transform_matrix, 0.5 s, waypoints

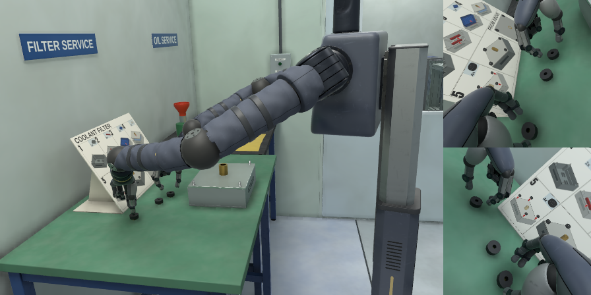R 637 108 897, -1 0 -100, 82 57 -1, 40, tips 15 19 125, 24 74 125, 7 74 126, -10 40 66, -21 40 59. L 649 298 896, 0 0 -100, -70 72 0, 40, tips 15 -20 124, 23 -75 125, 7 -74 125, -10 -40 66, -21 -39 60. Base. Camera -134 1120 1396, 45 -84 -28, -89 -46 -6
right matrix: -0.570 0.821 -0.007 0.637 0.821 0.570 -0.002 0.108 0.002 -0.007 -1.000 0.897; gripper: 0.040; thumb: 0.015 0.019 0.125; index: 0.024 0.074 0.125; middle: 0.007 0.074 0.126; ring: -0.010 0.040 0.066; little: -0.021 0.040 0.059
left matrix: -0.717 -0.698 -0.002 0.649 -0.698 0.717 0.000 0.298 0.002 0.002 -1.000 0.896; gripper: 0.040; thumb: 0.015 -0.020 0.124; index: 0.023 -0.075 0.125; middle: 0.007 -0.074 0.125; ring: -0.010 -0.040 0.066; little: -0.021 -0.039 0.060
base: 0.000 0.000 0.000

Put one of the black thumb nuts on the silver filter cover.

right matrix: -0.565 0.825 0.005 0.637 0.825 0.565 0.001 0.107 -0.001 0.005 -1.000 0.864
left matrix: -0.720 -0.694 0.002 0.648 -0.694 0.720 0.000 0.298 -0.002 -0.001 -1.000 0.864; thumb: 0.015 -0.019 0.124
